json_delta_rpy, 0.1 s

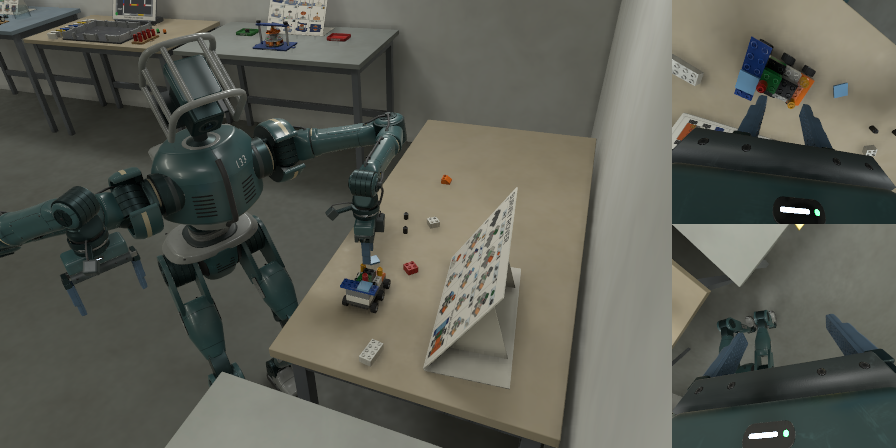R 369 -361 306, 0 0 -100, 0 -100 0, 110. L 429 232 140, 1 0 -100, -71 71 -1, 47. Base. Camera 1295 -411 996, -69 44 -58, 58 81 -7

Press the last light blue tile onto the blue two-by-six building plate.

{"left": {"position": {"x": -14.6, "y": 11.1, "z": -4.7}, "rotation": {"roll": 0.2, "pitch": 0.1, "yaw": 4.0}}}
